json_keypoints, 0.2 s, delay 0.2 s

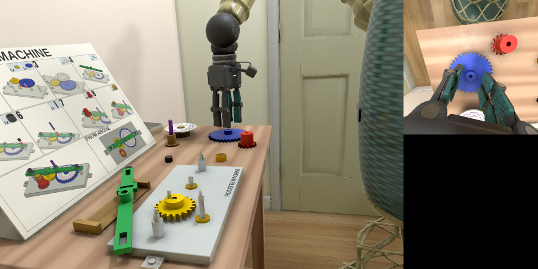R 516 -86 53, 0 0 -100, 30 95 0, 43. Camera 272 726 268, 36 -89 -29, -93 -35 -8
{"arm": {"points": [515.9, -86.2, 173.3, 506.5, -116.2, 53.3, 525.7, -56.2, 53.3]}}

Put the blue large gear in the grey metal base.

{"arm": {"points": [517.3, -86.4, 152.1, 507.5, -116.3, 32.1, 527.3, -56.4, 32.1]}}
